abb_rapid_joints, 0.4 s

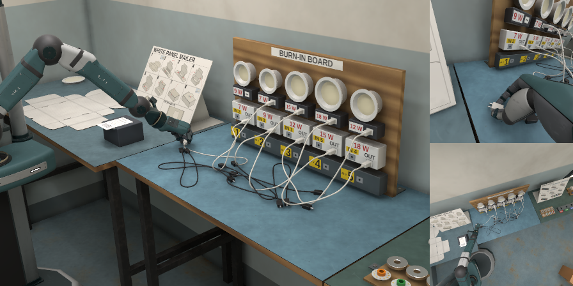R joints -63 39 98 -4 45, 332 618 15, -25 46 -85, 88 48 1, 3, tips 15 34 124, 16 60 126, 7 44 65. Torso joints 473. Base. Camera 1833 -668 802, -67 64 -38, 71 71 -5
MoveAbsJ [-63.3,38.9,98.0,-4.3,45.1], vmax, fine, tool0;
g_MoveTo 3.4;
Set_thumb [15.4,34.0,124.3];
Set_index [15.9,60.5,125.8];
Set_middle [6.8,44.2,64.9];
Set_torso [473.3];
Set_base [0.0,0.0,0.0];

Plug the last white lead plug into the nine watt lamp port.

MoveAbsJ [-62.8,41.4,106.8,-29.5,65.1], vmax, fine, tool0;
g_MoveTo 0.0;
Set_thumb [16.5,40.5,122.8];
Set_index [16.7,53.6,124.0];
Set_middle [6.7,44.2,64.8];
Set_base [-0.2,0.0,0.0];
